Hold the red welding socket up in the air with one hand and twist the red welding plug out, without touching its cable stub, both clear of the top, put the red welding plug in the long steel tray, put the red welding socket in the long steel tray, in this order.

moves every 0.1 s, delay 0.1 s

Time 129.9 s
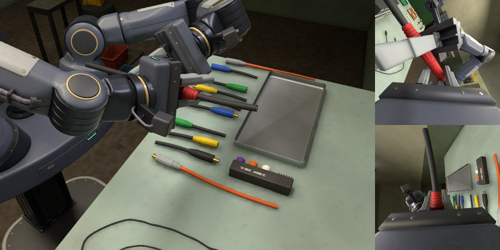C541 R507577369579526555489595470021e391527345 L476576367429523433450417526035e509588479

L498497499498500498490
L498497499499500498490
hold
L498498498498499498510
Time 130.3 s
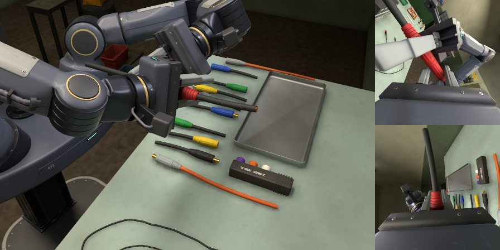C541 R507577370579527555489595470021e391527345 L476575367429523434450417525035e509588479

hold
hold
L499499499499500498500
hold
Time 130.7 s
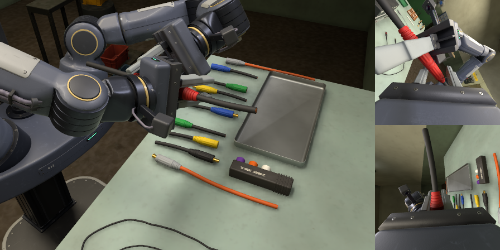C541 R507578370579527555488595471021e391527345 L476575367430523433449418526045e509588479

L499499500
hold
hold
L499499500502499502500
L499500500507497507500
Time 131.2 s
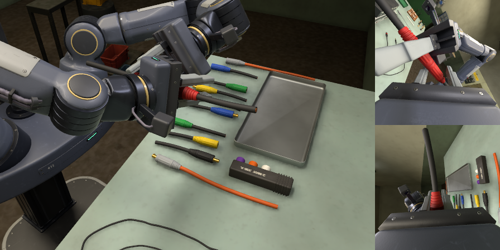C541 R507578370579527555488595471021e391527345 L476575367430523433449418525045e508587480

L499500500511496511500
L499500499512495513500
L499500499512495513500
L499500500512495513500e498495504
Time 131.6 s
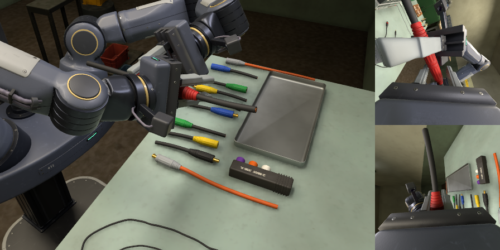C541 R507578370579527555488595471021e391527345 L476575366430522432464407508045e507584481

L499500500512495513500
L499500499512494513500
L499500499510495511500
hold
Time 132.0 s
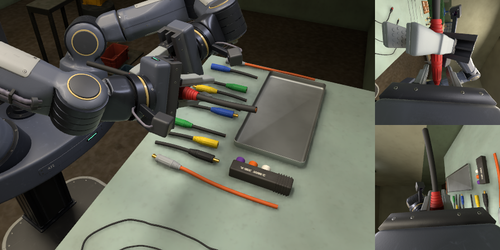C541 R507578370579527555488595471021e391527345 L476575366432520430482402489045e506581483

hold
L499499500500500500500
hold
L499499501501500500460
L499500502503500501460
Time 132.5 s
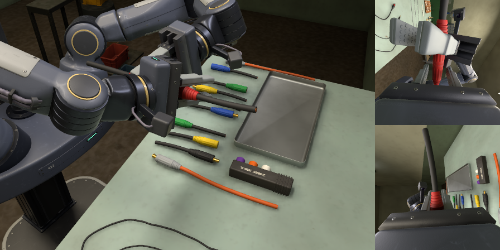C541 R507578370579527555488595471021e391527345 L476575366432520430483402488045e506580483

L499500502504500501460
L499499501502500501461
hold
hold
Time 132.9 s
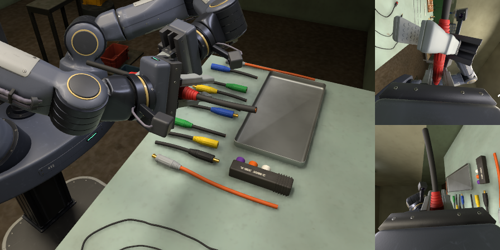C541 R507578370579527555488595471021e391527345 L477576366432522430485402485021e506579483

hold
hold
R499499500500500499500
hold
hold
R499500500500500500510
R499499500500500500506
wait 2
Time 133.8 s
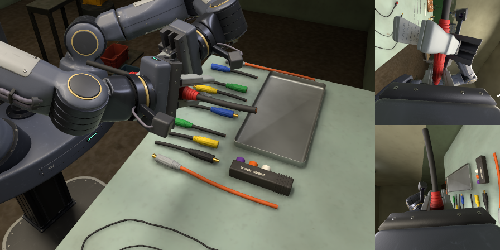C541 R507578370579527555488595471031e391527345 L477576366431522430485402485021e506579483

hold
R498500501
hold
R500499501500497500500
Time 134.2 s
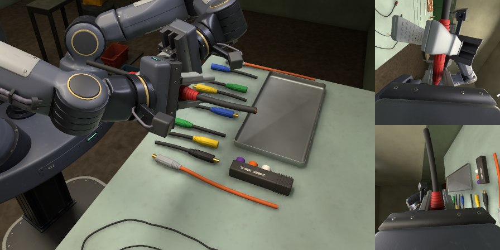C541 R507578370579527555488595471027e391527345 L477576367431521430485402484021e506579483

R501500501500493501500
R502501501501492503500
R502502502501491503500
R502500503501492502500
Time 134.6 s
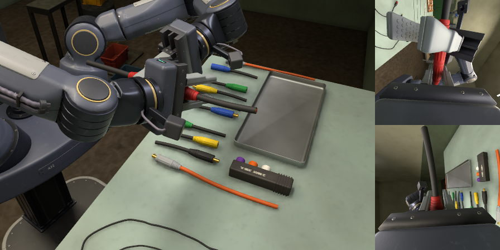C541 R508578371572528563488595471027e395529344 L477576366431521430485402485021e506579483

R502501503501494502500
R501500502500496501500
hold
hold
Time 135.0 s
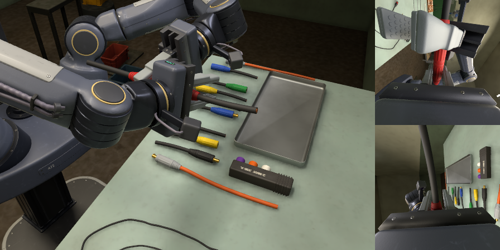C541 R509578371567530568489595470027e398531344 L477576367432521430485402484021e506579483

hold
R499500502
R499500503
R499500504
R499500503500500500473
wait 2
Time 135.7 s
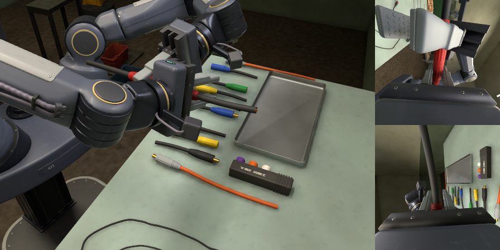C541 R509579372567530568488595470027e399531344 L477576367432522430485402484021e506579484

L498499499
hold
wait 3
L498499499500501499533
hold
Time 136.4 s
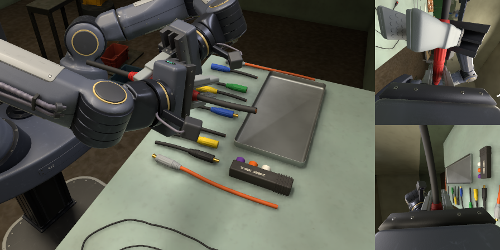C541 R509579372567530568488595470021e399531344 L477576367432522430485402484021e506579483

hold
hold
hold
L499500500500500500500
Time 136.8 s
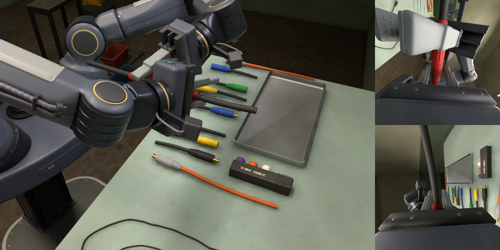C541 R509579372567529568489595470021e399531344 L476576366431522431485402484049e506579483

hold
hold
L499499501499500499500
L499499501496501496500
L498499501493502493500
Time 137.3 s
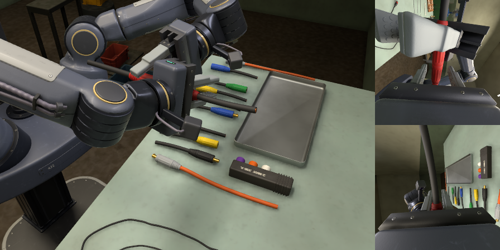C541 R509579372567529568489595470021e399531344 L476576367431522431484402486054e506579483

L497500501490504490500
L497500502488504488500e504514497
L498499502487504487500
L498499502487504488500
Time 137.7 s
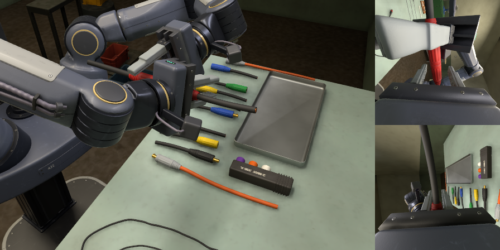C541 R509579372567529568489595470021e399531344 L476576367431522431469405501054e507584483

L497499502487505488500
L497500502487504488500
L497500502487504488500
L497499502488504488500
